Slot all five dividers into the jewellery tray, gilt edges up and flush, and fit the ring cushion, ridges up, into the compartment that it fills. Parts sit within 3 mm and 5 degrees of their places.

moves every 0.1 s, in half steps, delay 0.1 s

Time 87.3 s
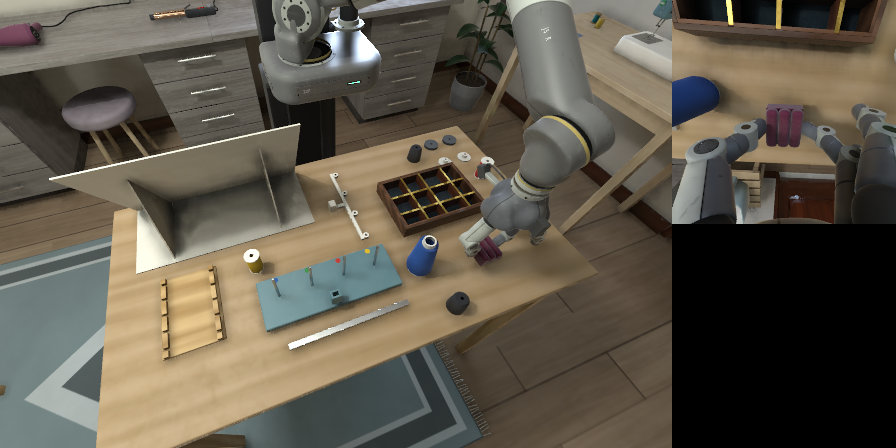C555 R579634336500600500591500542044t500465675i530596675m500533678r470605671e567531429

R459482551500448500500i500499501r500494503e492458549
R460506565502446500500
R470512570502444502500
R481512573500444502500r500497501
R487514575500444502500r500497501
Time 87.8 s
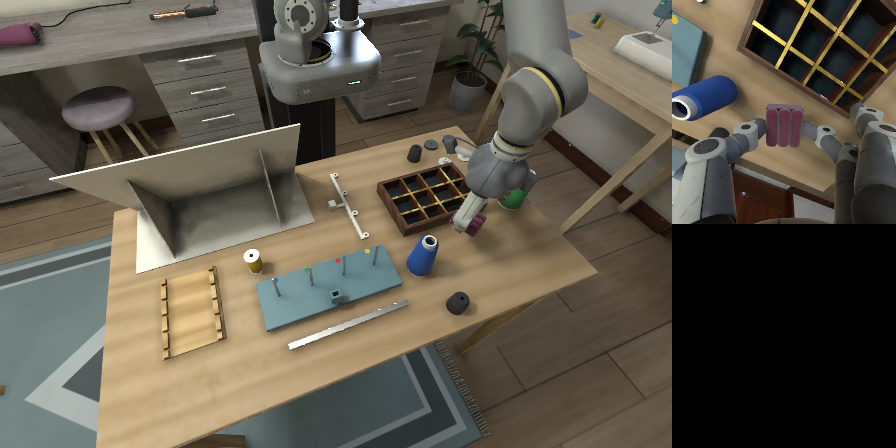C555 R570628352500600500558500582044t500465675i530595676m500533678r470598675e565521445

R491514576500444502500
R493512576502446502500e488482565
R493512578502446502500
R491514579502444502500
R487514579500446502500
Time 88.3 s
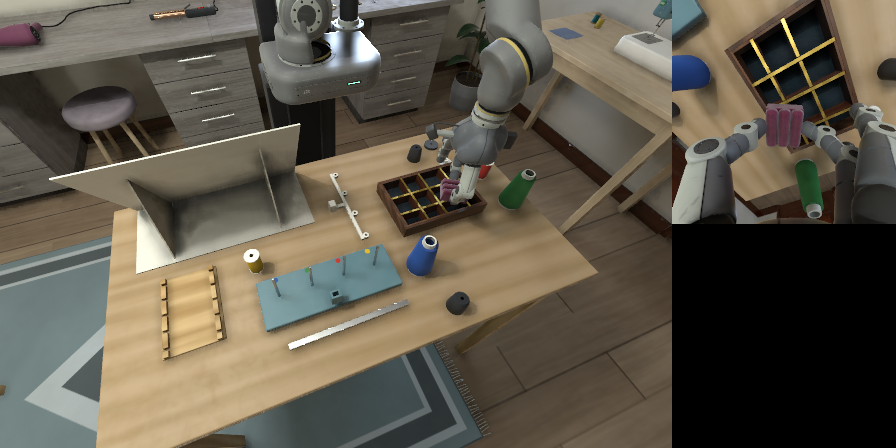C555 R568628373499600499507501600044t500465675i530595676m500533678r470595676e560514463

R485514581500450502500
R486524571502458502500
R488542549502466500500
R492548525502478500500
R495538510
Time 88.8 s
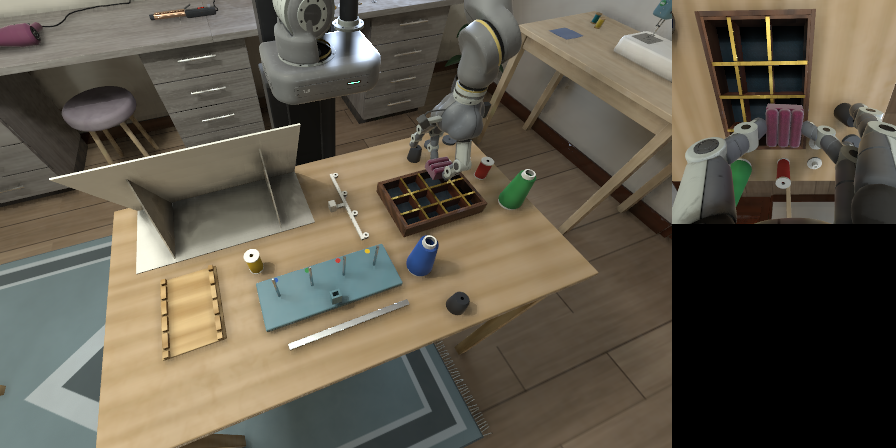C555 R564632391499600499467500594044t500465675i530595676m500533678r470595676e556511474

R500526502500498500500
hold
hold
hold
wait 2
R498522498502502498500e509508495
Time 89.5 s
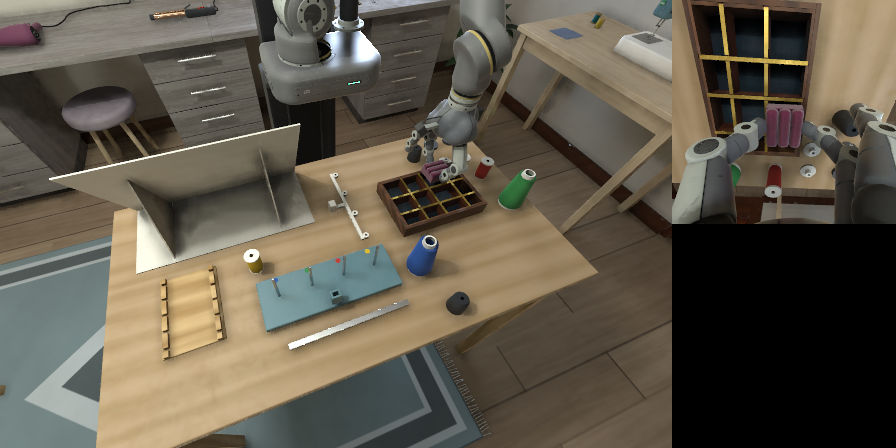C555 R564635392499600499465500594044t500465675i530595676m500533678r470595676e556512474

R498528498e511510487
R498526496502502498500e507504489
R498520496
R500516500
R502514502
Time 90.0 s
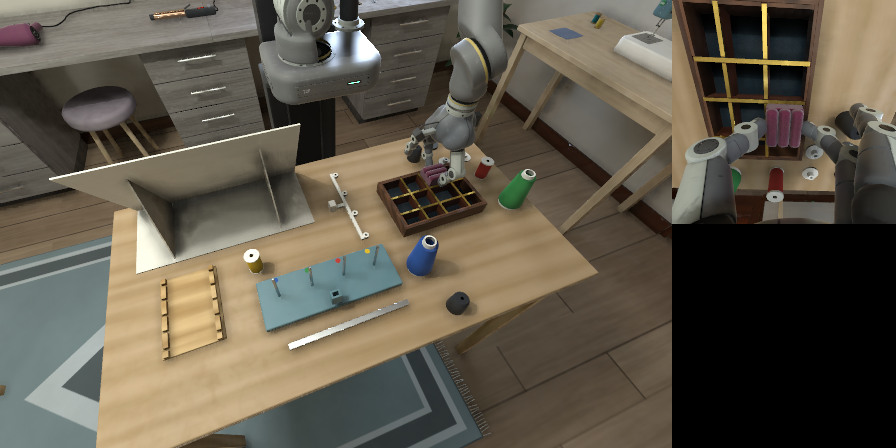C555 R564638391500600501466499594044t500465675i530595676m500533678r470595676e558513471

R502514504
R500514504
R496514502
R496516500
R498518498
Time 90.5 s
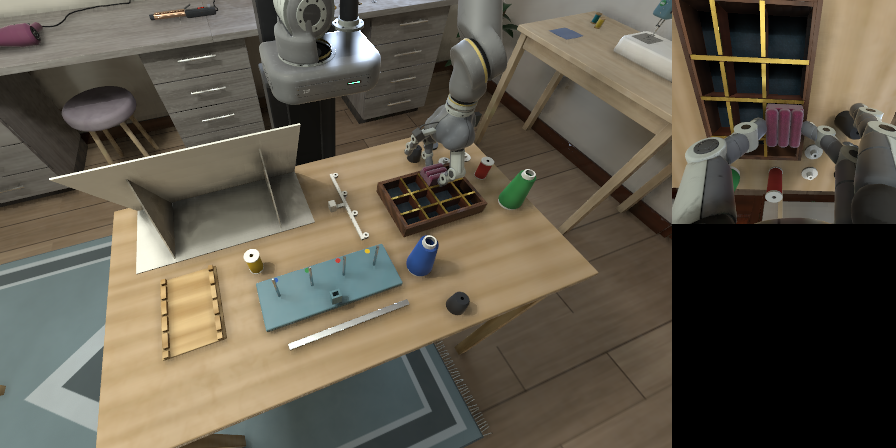C555 R564638392500600501466500594044t500465675i530595676m500532678r470595676e558513472

R500518498
R500518498
R500518500
R500516500
hold
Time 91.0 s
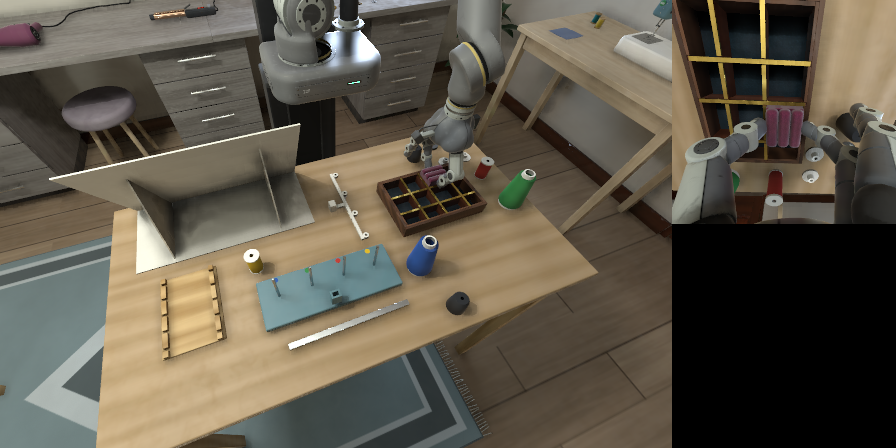C555 R564639391500600501466499594044t500465675i530595676m500532678r470595676e559514471

hold
Rt500507498m500488497
R500512500t500499500m500499500
Rt500499500m500501500
R500510500t500498500m500503500
R500500500504500500500t500497500m500504500
R498490504508500503500t500497500
R492492517512500505500i500504498r500504498
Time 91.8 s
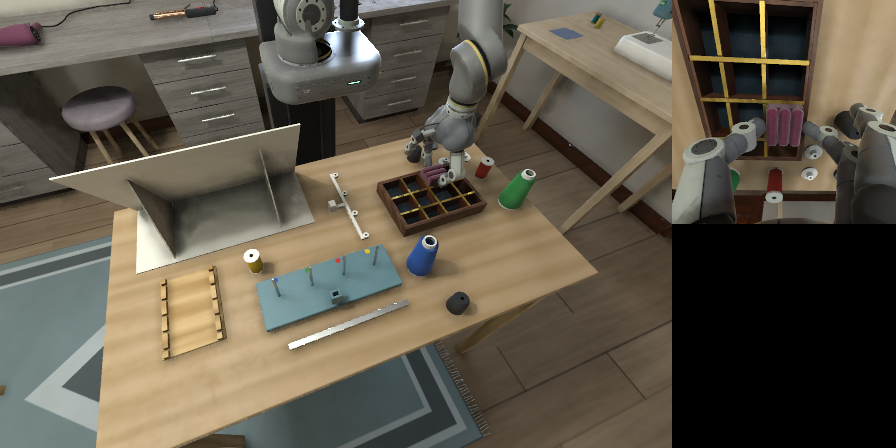C555 R564636392499600503466497594052t500462676i530595676m500537678r470595676e558512470

R489500533514500505500t500498500i500516491r500515492
R489512537516500505500i500519489m500501500r500517491
R489522533514500505500i500519488r500516490
R494532520510500503500i500515489r500515489
R497536506i500511491r500512490
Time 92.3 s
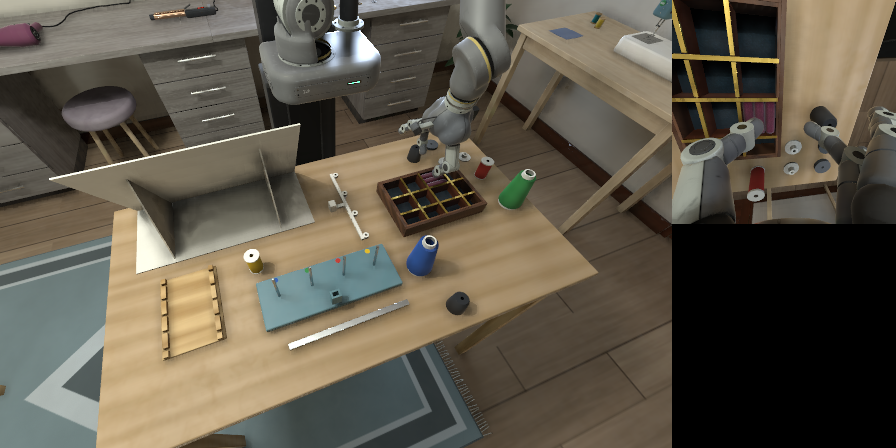C555 R561637400495599515467484593055t500460676i530617663m500538678r470615665e557511468

R498532500i500508494r500509493
R498524500
Rt500498501
Rt500497501
R498522502502500502500
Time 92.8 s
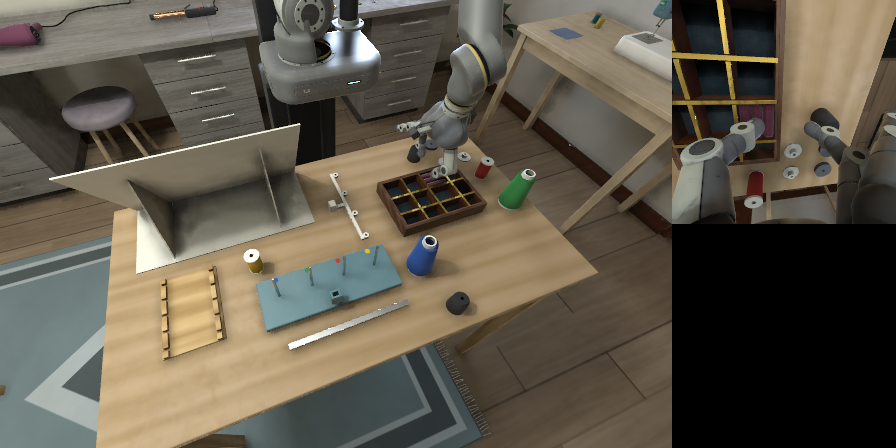C555 R561639400496599514466485593053t500461675i530625657m500538678r470624657e558511468

Rt500496502
R498520502t500492502m500504500
R498512502t500481501m500513500
R498498502t500479501m500512500r500500499e496496500
R500478498t500479500e487486507
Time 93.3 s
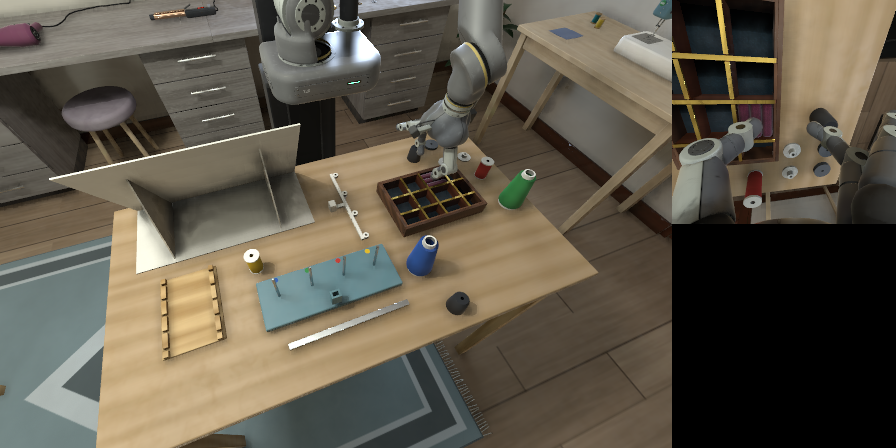C555 R561637400495599515466485593075t500449676i530625657m500547678r470624658e557511469

R500460498t500494500r500501499e477474510
R500448500t500503500r500505496e469464513
R500442502t500506500r500505496e463462515
R500440500r500503497e461462515
R498442500e463466513
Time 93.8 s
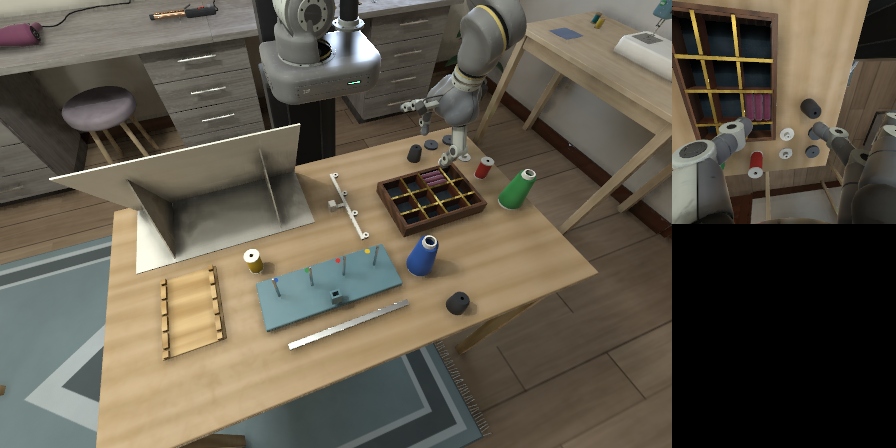C555 R561619400495599515466484593081t500446676i530624657m500550678r470625657e548502473

R498454500e471474509
R500472500r500503497
R502492500
hold
hold
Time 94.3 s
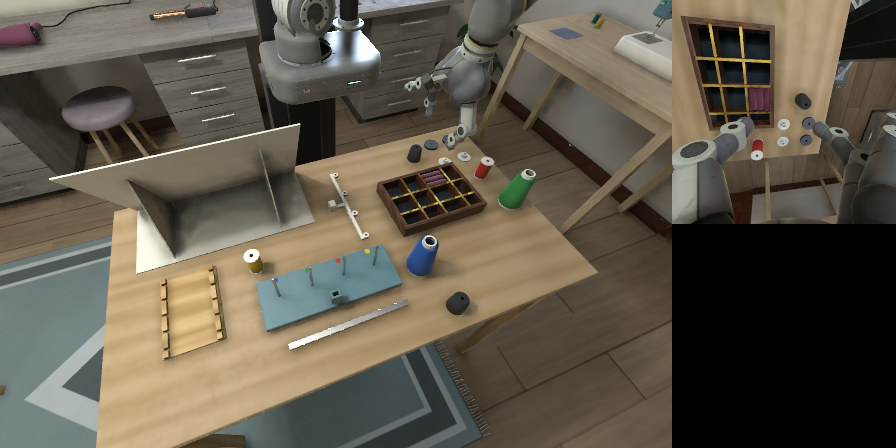C555 R561610400495599515467484593080t500446676i530624657m500550678r470622659e543497474

hold
hold
hold
hold
hold
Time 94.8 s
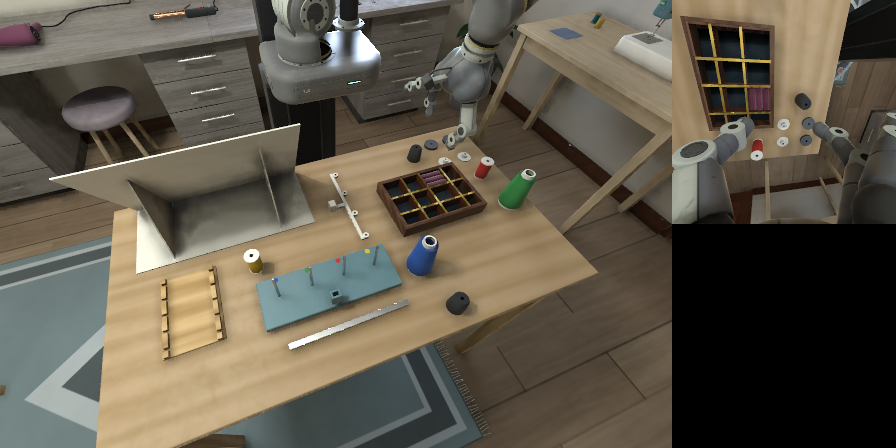C555 R561610400495599515467484593080t500446676i530624657m500550678r470622659e543497474

hold
hold
hold
hold
hold
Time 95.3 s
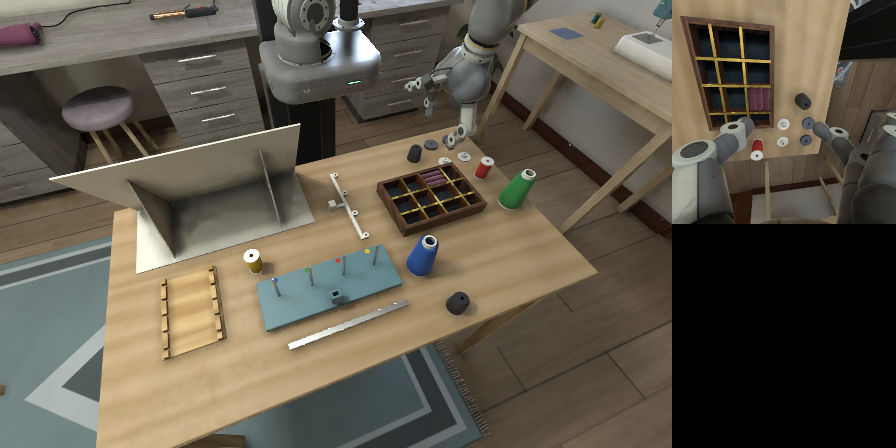C555 R561610400495599515467484593080t500446676i530624657m500550678r470622659e543497474

done
